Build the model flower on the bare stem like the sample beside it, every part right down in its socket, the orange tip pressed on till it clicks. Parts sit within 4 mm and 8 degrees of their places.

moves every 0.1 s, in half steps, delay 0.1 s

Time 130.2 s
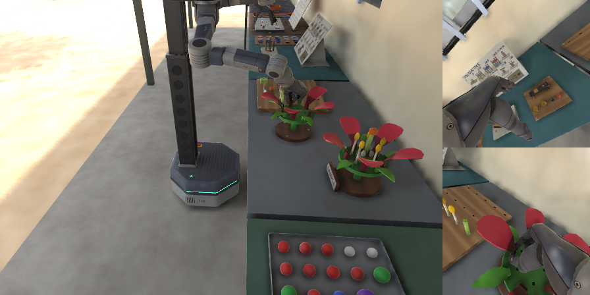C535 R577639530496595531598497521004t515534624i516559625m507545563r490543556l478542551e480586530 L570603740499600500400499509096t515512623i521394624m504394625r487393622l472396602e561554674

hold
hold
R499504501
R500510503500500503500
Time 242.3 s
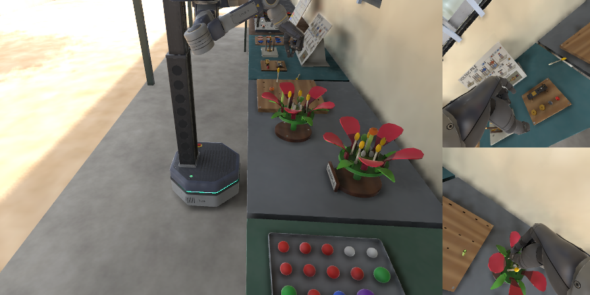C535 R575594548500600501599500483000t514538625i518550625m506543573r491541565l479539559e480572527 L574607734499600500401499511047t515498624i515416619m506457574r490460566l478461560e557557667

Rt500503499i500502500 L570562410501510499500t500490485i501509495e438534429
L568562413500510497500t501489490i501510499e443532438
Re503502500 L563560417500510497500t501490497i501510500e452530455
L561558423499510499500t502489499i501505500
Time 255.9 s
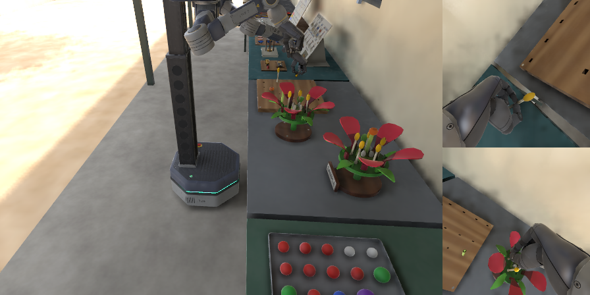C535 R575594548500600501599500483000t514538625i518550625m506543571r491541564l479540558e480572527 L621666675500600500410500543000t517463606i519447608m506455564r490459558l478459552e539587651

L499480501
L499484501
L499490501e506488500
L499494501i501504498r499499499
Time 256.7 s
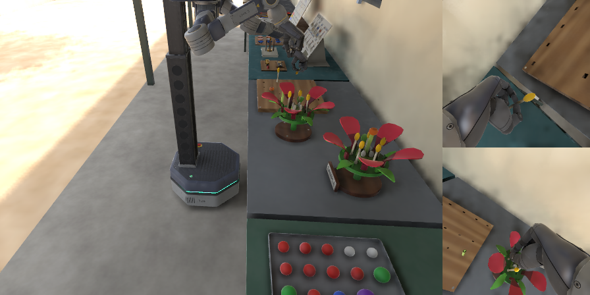C535 R575594548500600501599500483000t514538625i518550625m506543571r491541564l479540558e480572527 L621662675500600500410500543000t517463606i519447608m506455564r490458557l478459552e539584650

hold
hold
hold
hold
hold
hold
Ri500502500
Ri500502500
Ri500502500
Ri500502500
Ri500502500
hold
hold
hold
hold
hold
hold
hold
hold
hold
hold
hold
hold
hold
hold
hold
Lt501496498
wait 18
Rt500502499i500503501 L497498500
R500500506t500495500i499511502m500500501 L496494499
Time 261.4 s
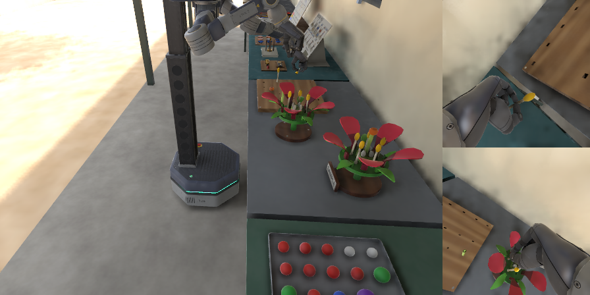C535 R575594548500600501599500483000t514538625i518550625m506543571r491541564l479540558e480572527 L621662675500600500410500543000t518463606i519447608m506455564r490458557l478459552e539584650

R502502513501500499500t500487499i499518501m500500502r500500501l500499501 L496486493
R505504521503498497500t500485500i497518500m500500503r500500502 L495478487496500502500
R508506527504498496500t500490500l500500501 L492468479488500508500
R512508531507498496500l500500501 L489462474478500512500
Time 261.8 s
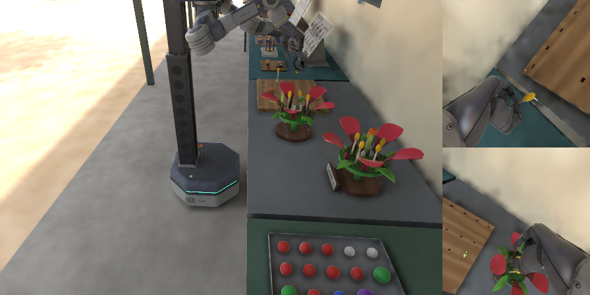C535 R576595550501600502599500484011t514528624i517564627m506543573r491541565l479539559e481573527 L621659673499600499410500543000t518463606i519447608m506455564r490458557l478459552e538583649

R515510536507498496500t501500500e516510501 L490460469474500514500
R516512539507498496500e516510501 L489460465474500517500
R514512541507498496500e516512501 L487462461474500517500
R514510538508498494500 L486464457472502515500
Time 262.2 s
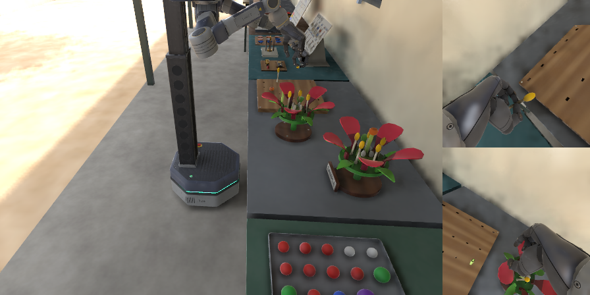C535 R580598558504600508599497485018t515524624i515570626m506544575r491541566l479539560e485576527 L618650664488597479410498543000t518463606i519447608m506455564r490458557l478459552e542574650

R514510538507498493500 L484466452474502514500
R514510538507498496500t500501500 L485468451475500515500e507474504
R516510539507498496500 L483472448474500517500e509472505
R516512539507498496500 L482474445472500515500
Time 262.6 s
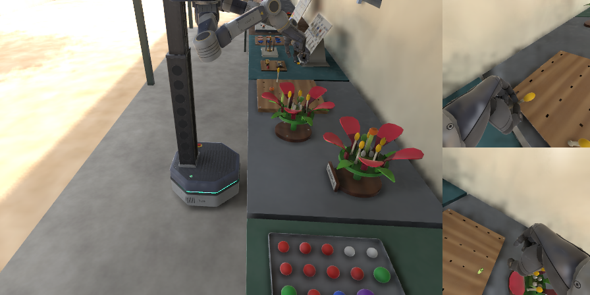C535 R583600566507599513599494487017t515525624i515570626m506544575r491541566l479539560e488579528 L615643654478590463410497544000t518463606i519447608m506455564r490458557l478459552e543570650

R516512539508498494500 L482476443474500517500
R516510539507498493500 L481476438474500517500
R514510538505498494500 L478480436472500515500e500486500
R514510538507498496500 L478482433472500515500e501486499
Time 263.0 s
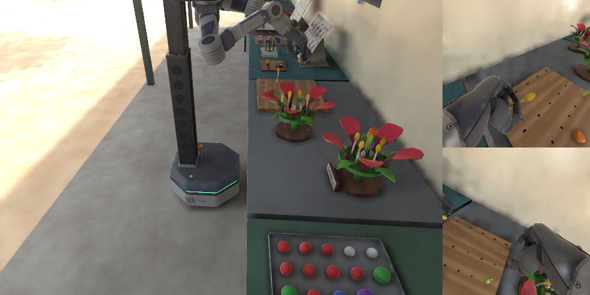C535 R587603574511598518599491487017t515525624i515570626m506544575r491541566l479539560e492583529 L611638640468578446411495545000t518463606i519447608m506455564r490458557l478459552e544566650

R514512538508498494500 L479482431474500514500
R516512539508498494500 L478486427475500515500
R516510539507498496500e520514508 L476490423474500517500
R514512538507498496500e520512508 L475492422472500515500e486520492
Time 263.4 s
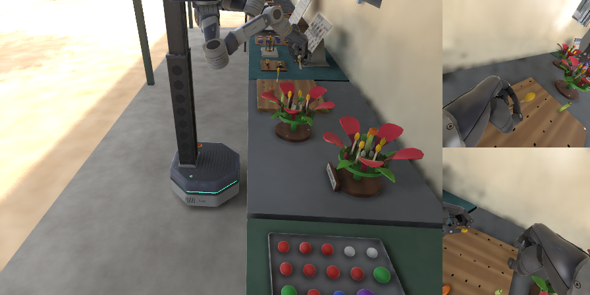C535 R591606582514596524599488489017t515525624i515570626m506544575r491541566l479539560e496588531 L607633623460561432411494546000t518463606i519447608m506455564r490458557l478459552e543564649

R514512535507498496500e516516509 L476492423474498514500e484528485
R514510535505498494500e517518511 L475494425476498514500e478534485
R511508529504498496500 L478496436481500512500e483532489
R506506522504498496500 L483500454486500509500e487526493
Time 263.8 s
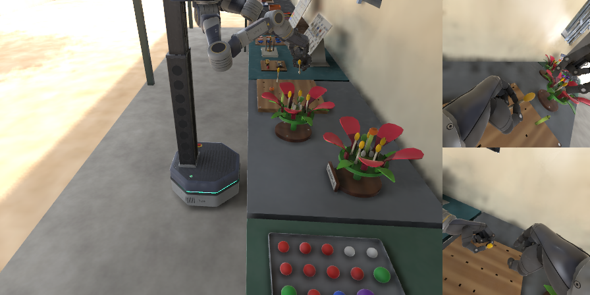C535 R595608590517594529598485489017t515525624i515570626m506544575r491541566l479539560e500590533 L602631605455542421412493547000t518463606i519447608m506455564r490458557l478459552e539569646

R503502514 L489498474490500505500e490520496
R500500508501500499500 L494498489e491514497
Le496512499
R497498503
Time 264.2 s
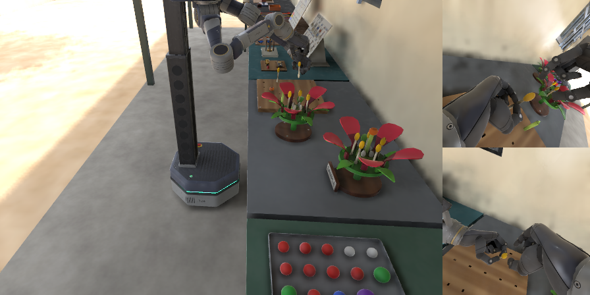C535 R596610593519593531598484490017t515525624i515570626m506544575r491541566l479539560e501592534 L599631598453534419413493548000t518463606i519447608m506455564r490458557l478459552e537573645

L499498501
hold
hold
hold
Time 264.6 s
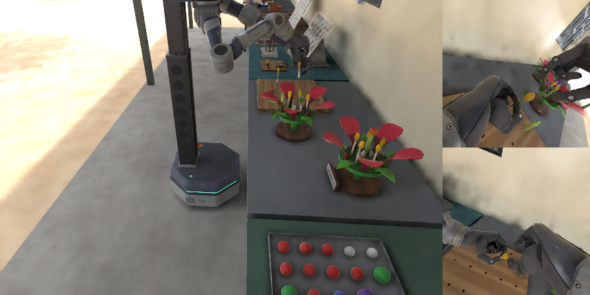C535 R596609593519593532598484490017t515525624i515570626m506544575r491541566l479539560e501593534 L599631598453534419413493548000t518463606i519447608m506455564r490458557l478459552e536574645

R499498504
L497496503
hold
R497498503 L497498503
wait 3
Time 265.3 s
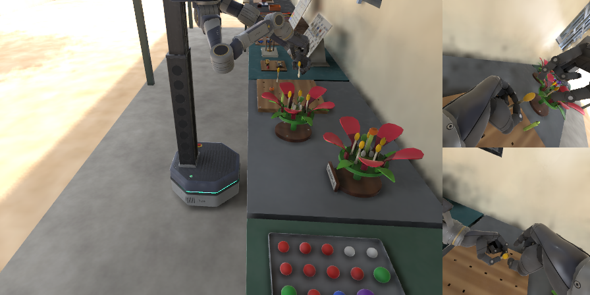C535 R596609593519593531598484490017t515525624i515570626m506544575r491541566l479539560e501593534 L599631598453534419413493548000t518463606i519447608m506455564r490458557l478459552e536574645

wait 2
R499502504497500500500
R499504507494500503500
R499514510494500503500
R503524511
R503528511
